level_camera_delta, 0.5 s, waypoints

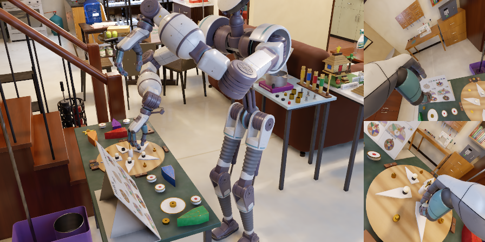R -266 970 1737, 2 100 -2, -79 0 -61, 10, tips 23 43 152, 30 73 154, 5 74 155. L -227 449 1440, 0 100 1, 77 -1 64, 50, tips 22 -23 153, 30 -93 155, 6 -93 154. Camera 1819, -1 43 90, 100 3 0

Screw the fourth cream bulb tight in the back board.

R498499500501550502490t498507498i500495498m501494498 L500500500500500500501t500501501i500499500m500500501
